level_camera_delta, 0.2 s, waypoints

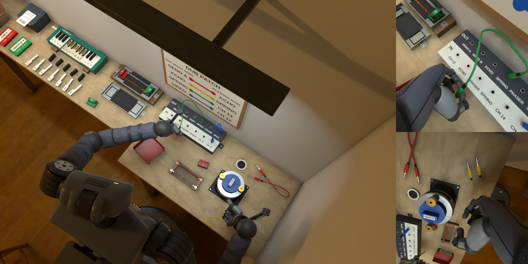R 156 1475 262, -44 42 80, 25 91 -34, 12, tips 17 27 106, 17 66 108, 7 43 74, -10 40 66, -21 40 59. L -57 1573 617, 56 82 -12, 51 -45 -73, 0, tips 18 -36 105, 19 -57 107, 7 -45 63, -10 -42 56, -22 -42 51. Base. Camera 1647, 2 93 37, 100 -2 0

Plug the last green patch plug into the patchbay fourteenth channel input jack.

R500500500500500500501t499500500i500500500m500500500r500500500l500500500 L521484493517502492499t501486492i502515491m500500500r500500500l500500500 B500500500
